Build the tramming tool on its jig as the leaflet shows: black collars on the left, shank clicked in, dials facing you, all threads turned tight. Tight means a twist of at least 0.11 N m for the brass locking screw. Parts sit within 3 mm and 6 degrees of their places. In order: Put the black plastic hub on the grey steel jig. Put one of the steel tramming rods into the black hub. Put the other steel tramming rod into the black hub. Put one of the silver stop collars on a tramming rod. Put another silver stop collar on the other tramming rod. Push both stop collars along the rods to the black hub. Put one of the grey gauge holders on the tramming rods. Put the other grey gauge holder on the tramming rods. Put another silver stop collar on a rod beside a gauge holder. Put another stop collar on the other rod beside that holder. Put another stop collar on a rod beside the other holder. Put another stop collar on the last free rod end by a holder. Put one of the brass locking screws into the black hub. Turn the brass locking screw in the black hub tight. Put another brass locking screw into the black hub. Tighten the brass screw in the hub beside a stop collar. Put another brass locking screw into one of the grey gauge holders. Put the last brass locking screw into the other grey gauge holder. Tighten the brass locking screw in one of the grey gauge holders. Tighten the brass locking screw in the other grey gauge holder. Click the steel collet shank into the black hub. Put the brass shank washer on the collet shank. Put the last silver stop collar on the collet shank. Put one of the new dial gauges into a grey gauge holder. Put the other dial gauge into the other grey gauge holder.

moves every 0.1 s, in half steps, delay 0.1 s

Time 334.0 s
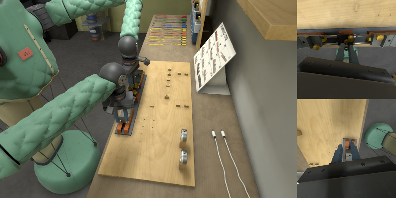C543 R466641377501600500401501488024e380590283 L470649445500600499462499408015e463566568

L496510502
hold
hold
hold
L498502502500522500500
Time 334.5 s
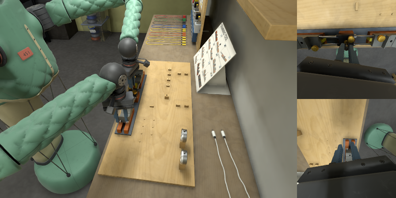C543 R466641377501600500401501488024e380590283 L470651445500600499462499408014e463567568

L498508500500544500500
L498514500500560500500e507518485
L498516502500562500500e505514490
L498522502500552500500
L496526502500532500500
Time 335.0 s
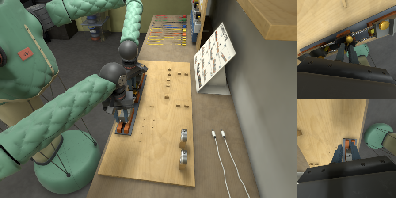C543 R465641377501600500401501488024e380591283 L470655445499600500425500434014e464569567

L496526502500516500500
L496524502
L498512502
hold
hold
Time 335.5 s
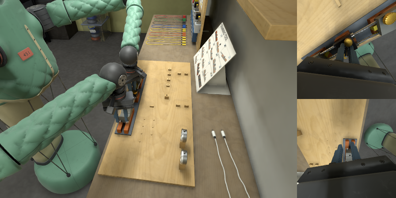C543 R465641377501600500401501488024e380591284 L470660445499600500420500440014e464572567

L498498502500500500510
L498498502500500500509
hold
hold
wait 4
R523498488500502500500 L498474502
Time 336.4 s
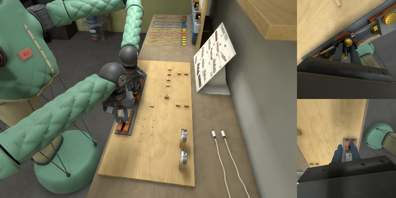C543 R465641377501600500401501488024e380591283 L470660445499600500420500440023e464572567

R554498471500504500505 L498450502
R586500454500508500500 L500434502e496470502
R605500442500512500506 L501436508e495470507
R613500438500516500500 L510448541e485482533
R617500435498518500500 L521462578e472492569
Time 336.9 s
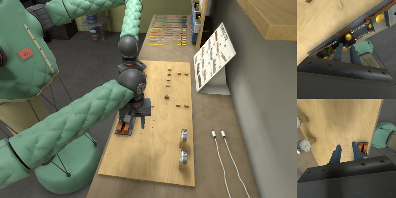C543 R487642364500600501400500496034e387591287 L471647447499600500420500440023e462565571

R619500437498520498500 L532470610e460498592
R619498437498520498500 L533472620e454498594
R617498435500518498500 L527478604
R613500436500514498503 L521484576
R586512450498508498500 L509490537
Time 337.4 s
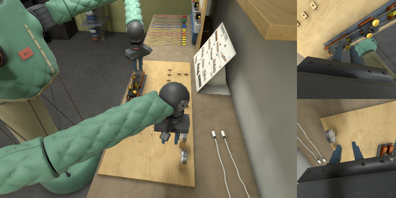C543 R517643347499600501401499512034e401591296 L479641472499600500420499440023e451564594

R555520467498504498500
R527516484 L498496500502500498500
hold
hold
hold
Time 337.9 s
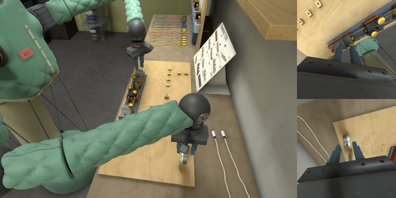C543 R525646343500600500401500514037e405592300 L479641474500600501420500440023e450564595

hold
hold
hold
hold
hold
